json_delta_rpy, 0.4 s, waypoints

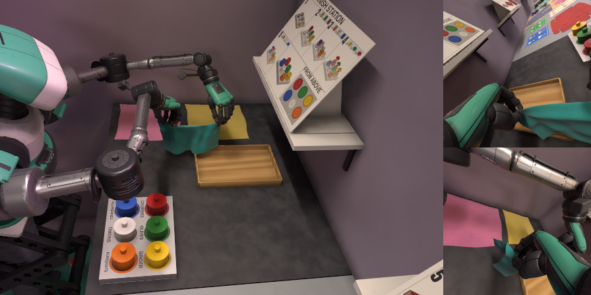R 464 236 936, 3 6 -100, 57 82 7, 0, tips 17 47 120, 21 60 126, 4 60 126, -13 54 122, -28 55 109. L 654 242 938, 8 -11 -99, -53 84 -13, 0, tips 16 -45 122, 21 -57 126, 4 -54 124, -12 -51 122, -28 -53 109. Base. Camera 474 -804 1694, 15 76 -64, 99 -11 10

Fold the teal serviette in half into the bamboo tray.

{"right": {"position": {"x": -2.6, "y": -1.5, "z": 1.9}, "rotation": {"roll": 0.1, "pitch": -0.2, "yaw": 0.0}, "thumb": {"thumb_x": 0.8, "thumb_y": 8.1, "thumb_z": -3.6}, "index": {"index_x": -1.4, "index_y": -12.3, "index_z": -4.2}, "middle": {"middle_x": 0.7, "middle_y": -6.1, "middle_z": -2.8}, "ring": {"ring_x": 0.1, "ring_y": -0.7, "ring_z": -0.3}, "little": {"little_x": 0.1, "little_y": 0.4, "little_z": 0.0}}, "left": {"position": {"x": -2.2, "y": -1.8, "z": 2.4}, "rotation": {"roll": 0.1, "pitch": -0.2, "yaw": 0.0}, "thumb": {"thumb_x": 1.0, "thumb_y": -12.7, "thumb_z": -5.5}, "index": {"index_x": -1.1, "index_y": 12.9, "index_z": -5.0}, "middle": {"middle_x": 0.3, "middle_y": 3.9, "middle_z": -1.5}, "ring": {"ring_x": 0.0, "ring_y": 0.1, "ring_z": 0.0}, "little": {"little_x": 0.1, "little_y": 0.0, "little_z": 0.0}}, "base": {"forward": 16.1, "left": 9.6, "turn_left": 0.0}}
